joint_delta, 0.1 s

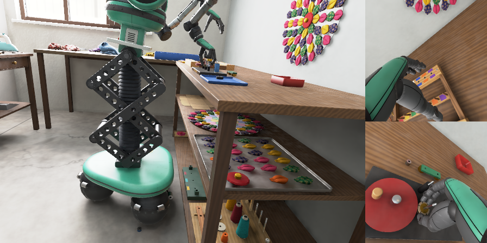R joints 108 2 -114 113 61 -89 133, 378 70 849, 0 0 -100, 95 -30 0, 23, tips 16 28 124, 23 66 125, 6 66 125, -9 40 61, -21 39 55. L joints 30 58 13 117 60 -100 16, 468 392 1051, 0 0 -100, -100 0 0, 96, tips 15 12 123, 21 -106 124, 4 -106 125, -13 -107 122, -28 -104 102. Torso joints 231. Base. Camera 119 -1169 916, 12 94 -31, 99 -10 9

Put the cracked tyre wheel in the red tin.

R501501502501502499499485t500514496i499493498m500491497r500500497l500500498 B500500500
